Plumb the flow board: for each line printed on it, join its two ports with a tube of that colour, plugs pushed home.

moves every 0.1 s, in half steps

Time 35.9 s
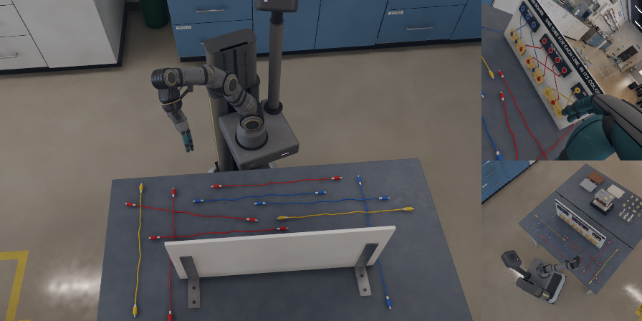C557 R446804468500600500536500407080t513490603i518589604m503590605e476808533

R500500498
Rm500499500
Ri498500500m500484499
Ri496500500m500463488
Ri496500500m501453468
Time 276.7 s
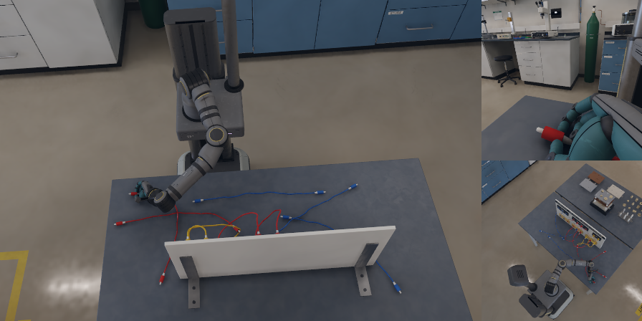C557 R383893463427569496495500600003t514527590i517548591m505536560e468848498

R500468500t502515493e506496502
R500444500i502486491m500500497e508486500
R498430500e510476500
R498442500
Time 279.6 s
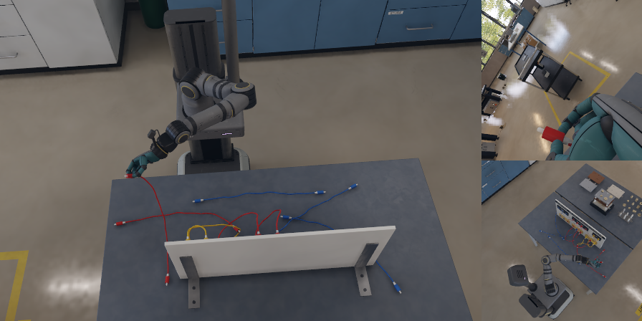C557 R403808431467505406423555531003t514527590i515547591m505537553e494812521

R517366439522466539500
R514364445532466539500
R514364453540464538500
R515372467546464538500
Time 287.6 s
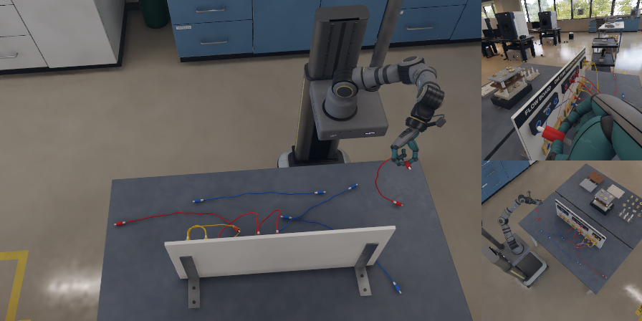C557 R617794429519568429402512485003t514527590i516547591m505537553e648799535

R397612472502506502500
R397610470504506502500
R397610470506506502500
R397608468506506504500
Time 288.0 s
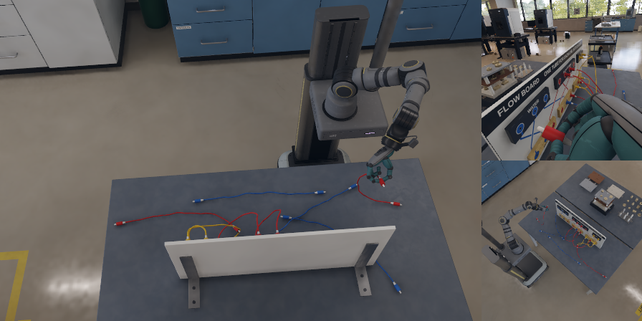C557 R601812424516570430401511489003t514527590i516547591m505537553e648801531

R397608468506506504500
R397608468506506504500e475516441
R397608468508506504500e469518435
R394606466508504506500e463522429
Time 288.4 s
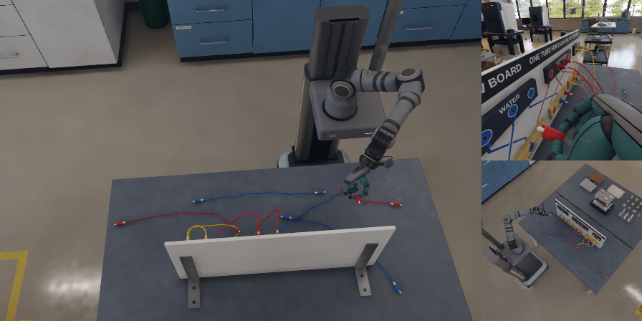C557 R585829419513572432401510492003t514527590i516547591m505537553e644803522

R394604464508504506500
R394604462508504506500
R396604460508506506500
R396602458510506508500
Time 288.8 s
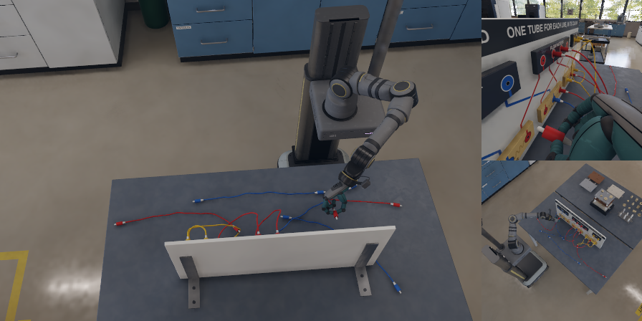C557 R568846413509576436400507495003t514527590i516547591m505537553e636807510

R396600456510506508500
R394598454512504507500
R394598450512504507500
R398592448510502508500
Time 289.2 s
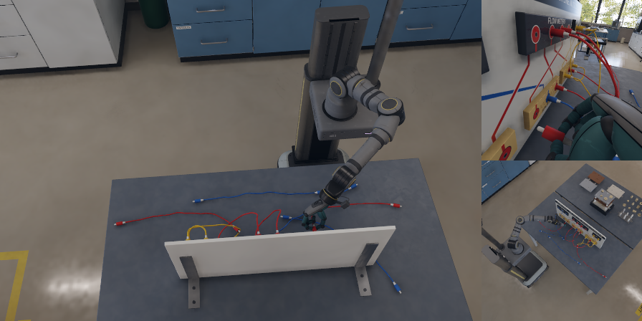C557 R552862406504580441400503498003t514527590i516547591m505537553e624816498

R404584446508502506500t502515492i503486492
R420570451
R436554461502500502500
R461532476
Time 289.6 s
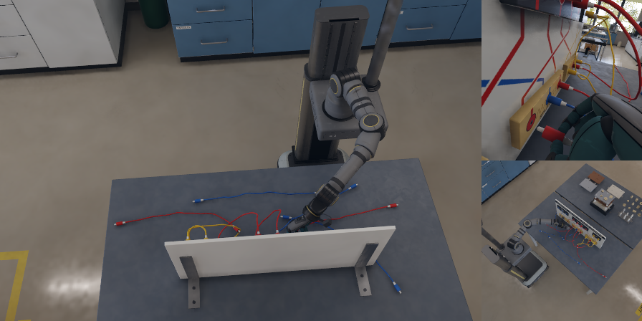C557 R538874398501583444400500499003t514527590i515547591m505537553e609827491

R479516487
hold
hold
hold
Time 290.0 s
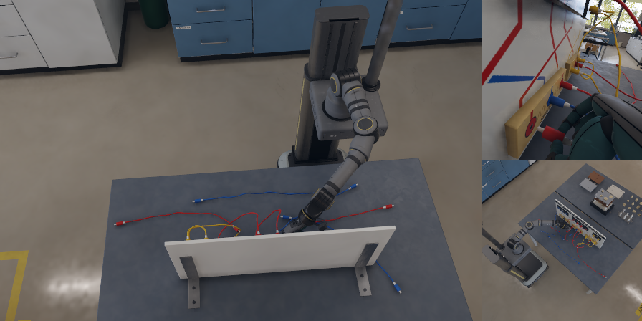C557 R535876397501583444400500499003t514527590i515547592m505537553e605829490

hold
R500498494508500502500
R502496490514500501500
R499498488514500501500
R501498488
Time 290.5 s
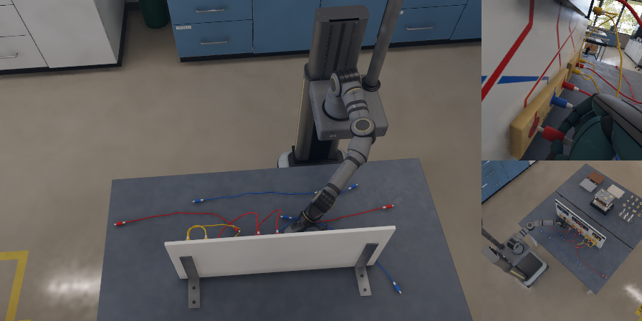C557 R536876396500585448400500499003t514527590i515547592m505537553e602830489

R500498490
R502498490498502500500
R502500492
R502500494
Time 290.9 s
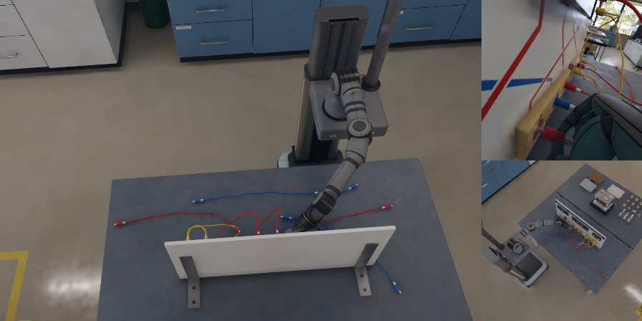C557 R536876394500586449400500499003t513527590i515547592m505537553e600831489

hold
hold
R504500492496504500500t504518489i504483488
R506500490492508498500t505526481i506477479
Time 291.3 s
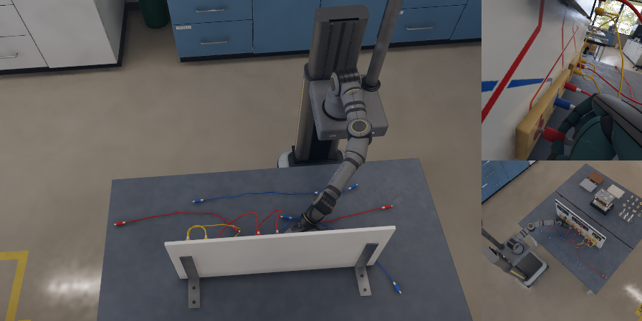C557 R536876394500585448400500500003t513527590i515547592m505537553e600832489

R507500488490512498500t506529478i507475476
R507498486488512501500i507474475
R509498484486512501500t507529478
R509498484486512501500i507473475
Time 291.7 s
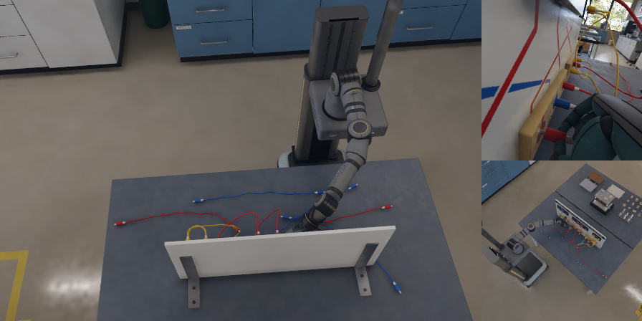C557 R536876393496582444400500507001t511529590i515548592m505537553e600834489

R509498484
hold
hold
hold
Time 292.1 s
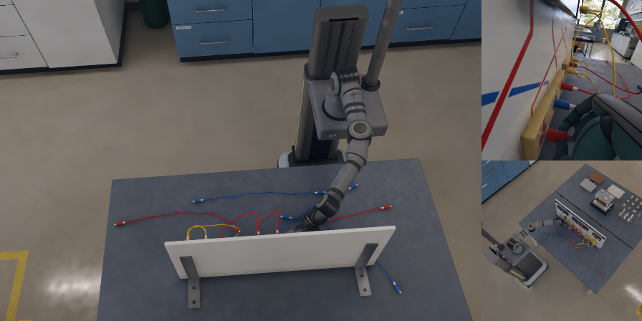C557 R536876393494580440401500511000t509530589i515549592m505537553e601835489

hold
R511500488496500500500
R513500485494502500500
R515498483496506500500
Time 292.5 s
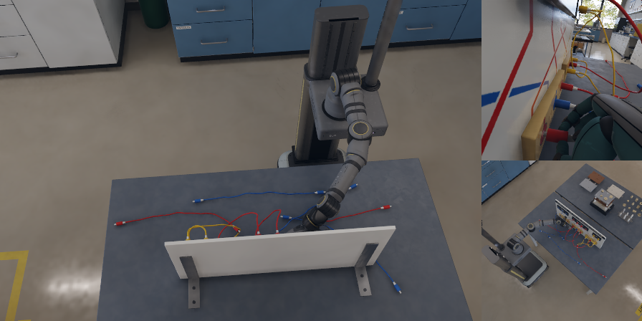C557 R536876392493579439401501512000t509531589i515549592m505537553e601835489

R517498479496508500500
R517498477498506502500t511527479i508471474
R517500477
R515500477
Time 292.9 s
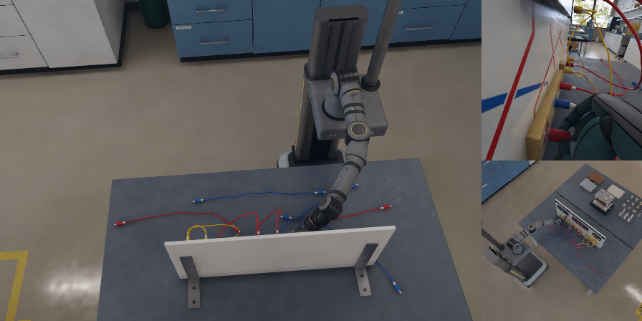C557 R537876391490579439401500517000t507532588i515550592m505538553e599836489

R513500481500498500500
hold
hold
hold
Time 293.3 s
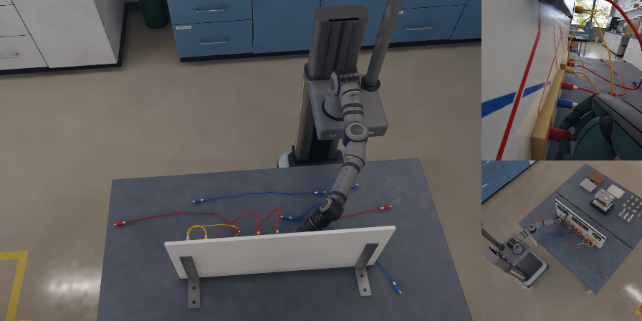C557 R537876391490579439402501517000t507533588i515551592m505538553e597837489

hold
R504498496500484500500
R494498504500474500500t509520486i506474482e540482502
R494500508500474500500t503507496i502489495
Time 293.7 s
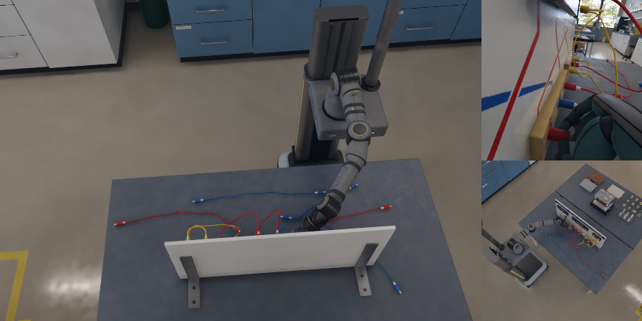C557 R537876391495579438400501510000t508532589i515550592m505538553e600835489

Rt499500499i500500501
Rt499500499i500501500
Rt499500499i500502500
Rt500499499i500502499
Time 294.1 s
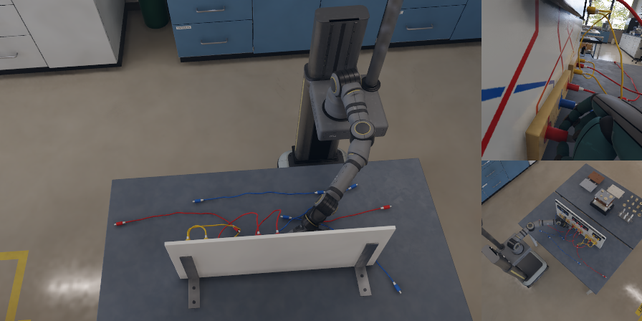C557 R537876392498579438400501505003t507529589i515553593m505538553e603834489

Rt500495500i499505499m500500501
Rt503489502i499509499m500499505
R498498500t505490502i499506499m500499506
Rt505495501i500502499m500499506
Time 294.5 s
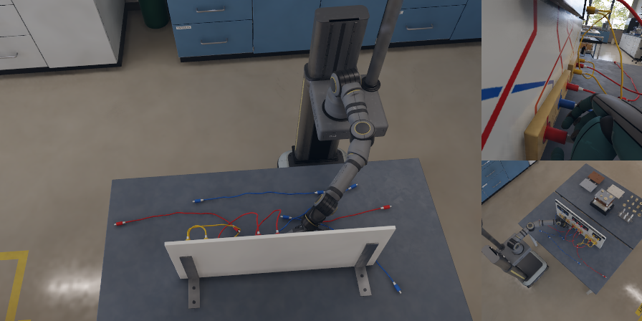C557 R536876392498579438400501505016t511520590i514560592m505536558e603834489

R498496502t504499500i500499500m500500505
R499486512m500500505
R497472524m500500503
R496450544m500501502
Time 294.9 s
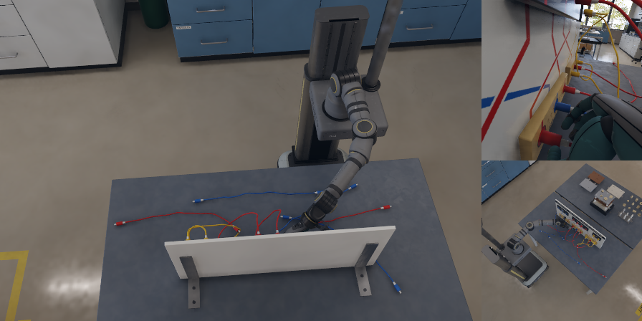C557 R536874394498579438400501505015t514520590i514559592m505536563e604832490

R496438556m500501500
R498448548
R499470530
hold
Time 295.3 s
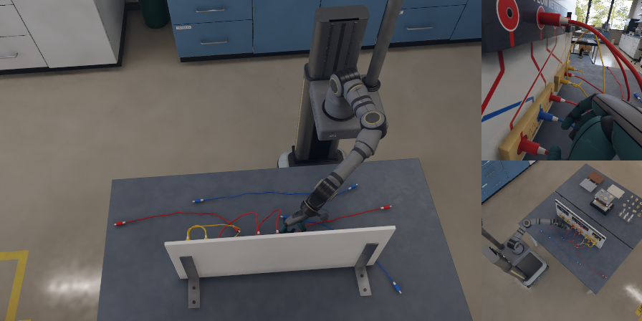C557 R536866401498579438400501505015t514520590i514559592m505537562e611824492

hold
hold
hold
R503492526506500500500
R508486552514500497500
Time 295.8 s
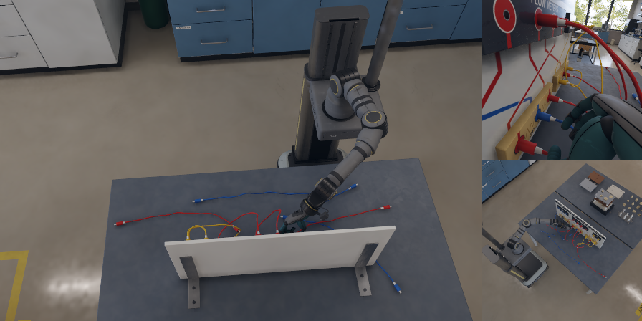C557 R536866402498580439400501505015t514520590i514559592m505537562e612823492

R525478579526494493500e543446526
R544476590536484488500e543432534
R566480589537468482500t500501500
R582486583533452479500
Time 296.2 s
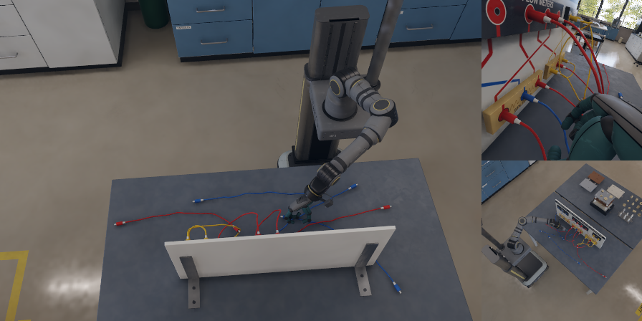C557 R543862416508588454400507495015t514520590i514559592m505537562e619813497

R599492572527442473500
R613494563523438471500i500499500
R624498555517436469500e495410564
R630500551513438467500e491420562
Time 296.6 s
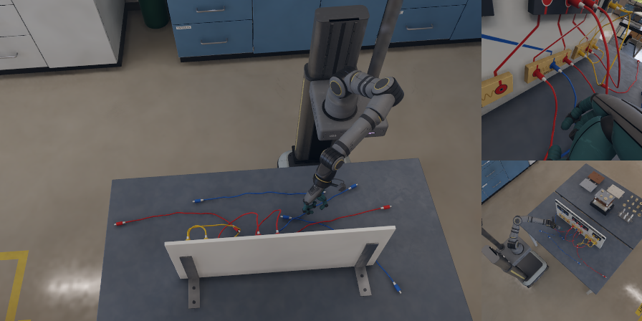C557 R562862427534590471409523465014t514521590i514558592m505537562e620796507

R634500546507438466500e485430561
R636502544501440466500
R636504540495438466500
R636506538489438466500
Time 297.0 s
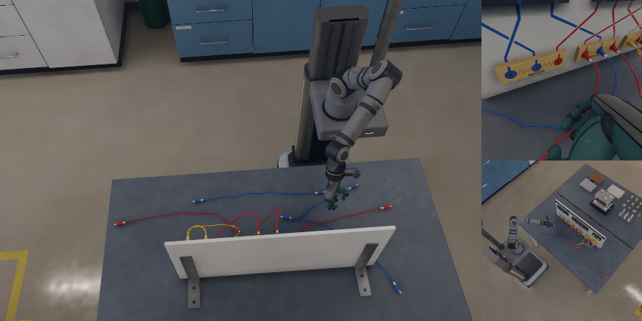C557 R584862434556582487431538439014t514521590i514558592m505537562e617785516

R632508536483438469500
R624508537477438469500e467472525
R614512533473438473500
R603516532469438475500
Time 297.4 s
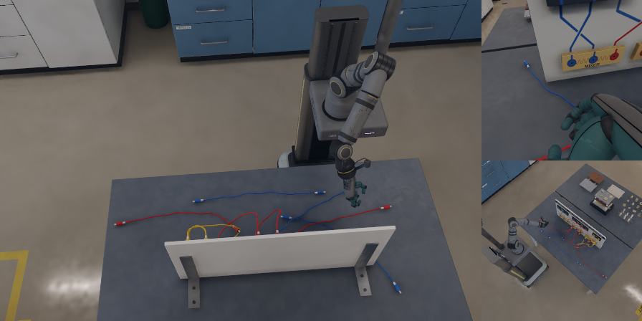C557 R604864441571571499462537415014t514521590i514558592m505537562e612780522

R591524526465438479500
R579528523463440484500
R567538519461440488500
R557544518460442490500
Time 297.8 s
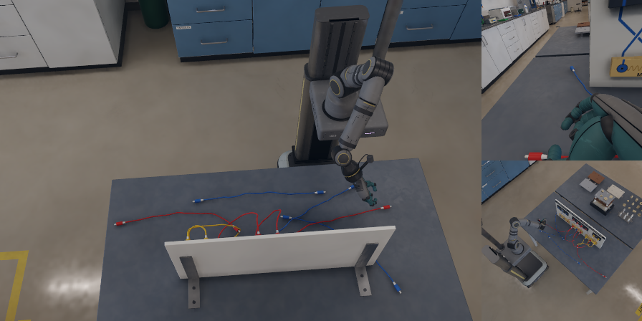C557 R617868445575565511495521402014t514521590i514558592m505537562e610782518

R547554514460448496500
R537562512462458500500
R526572509470474501500e514550451
R516574507480486503500
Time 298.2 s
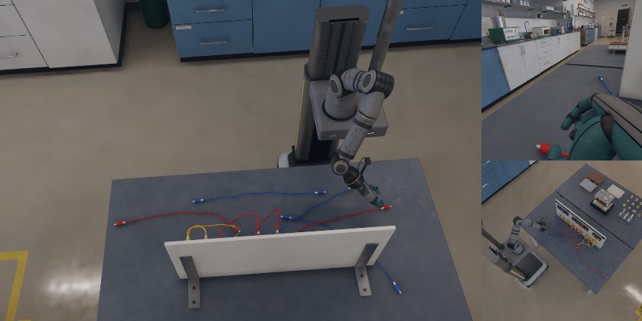C557 R623878447573567514517502402014t514521590i514558592m505537562e610789510

R508556504
R502532502
hold
R500504500
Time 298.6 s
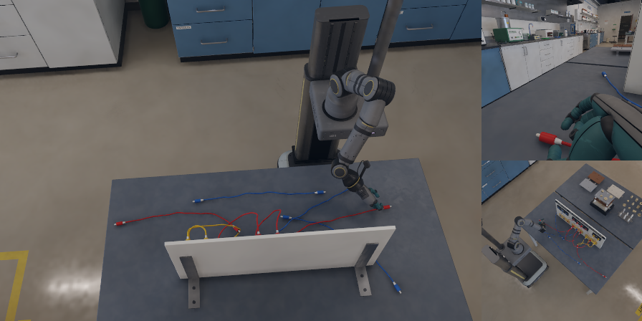C557 R624884447572568513519499402014t514521590i514558592m505537562e612793506

hold
hold
R512506493
R521514487
